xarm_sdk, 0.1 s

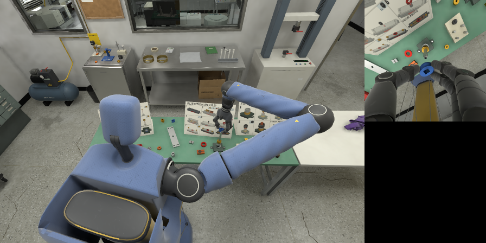R 619 -347 1055, -7 3 -100, -47 -88 0, 25, tips 0 -24 176, 15 23 177, -15 25 178. Base. Camera -201 -302 2012, 64 19 -74, 25 -97 -3
arm.set_servo_cartesian([619.1, -347.2, 1055.4, 179.8, 4.4, -28.1])
arm.set_gripper_position(141)
arm.move_thumb(0.0, -23.9, 176.3)
arm.move_index(15.2, 22.9, 177.4)
arm.move_middle(-15.2, 24.8, 177.8)
base.move(0.0, 0.0, 0.0)

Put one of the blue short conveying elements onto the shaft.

arm.set_servo_cartesian([625.8, -349.7, 1052.1, 180.3, 4.5, -28.0])
arm.set_gripper_position(59)
arm.move_thumb(0.0, -16.8, 173.6)
arm.move_index(15.2, 18.5, 176.0)
arm.move_middle(-15.2, 18.9, 176.1)
base.move(0.0, 0.1, 0.0)
